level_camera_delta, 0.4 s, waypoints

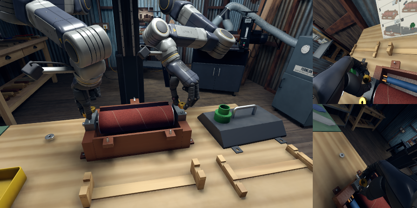R -208 261 418, 0 100 1, -56 -1 83, 18, tips 15 31 124, 24 63 126, 7 64 125, -10 42 56, -22 42 51. L 86 259 473, 1 100 0, -83 1 55, 18, tips 15 -29 124, 24 -62 125, 6 -61 126, -10 -43 56, -22 -42 51. Base. Camera 397, 0 48 88, 100 0 0

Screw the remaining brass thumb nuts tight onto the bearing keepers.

R500501500500500500486t503517495i499491498m500491497r500501499l500500500 L499502500500500500485t501483495i499508498m500509497r500500500l501502502 B501500500
